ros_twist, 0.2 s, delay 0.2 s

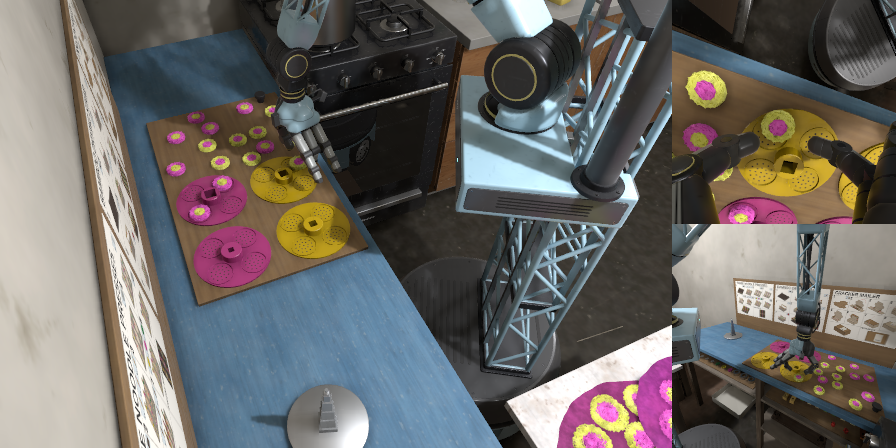R 556 -97 61, -2 2 -100, -74 67 3, 56, tips 0 -41 164, 30 125 157, 0 38 166, -30 125 157. Base. Camera 294 915 947, 11 -66 -75, -99 -15 -1

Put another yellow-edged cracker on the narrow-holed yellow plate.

twist: {linear: {x: 0.000, y: 0.000, z: 0.000}, angular: {x: 0.00, y: 0.00, z: 0.00}}
gripper: {position: 0.056}
thumb: {thumb_x: 0.000, thumb_y: 0.000, thumb_z: 0.000}
index: {index_x: 0.000, index_y: 0.000, index_z: 0.000}
middle: {middle_x: 0.000, middle_y: 0.000, middle_z: 0.000}
ring: {ring_x: 0.000, ring_y: 0.000, ring_z: 0.000}
cmd_vel: {linear: {x: 0.000, y: 0.000}, angular: {z: 0.00}}
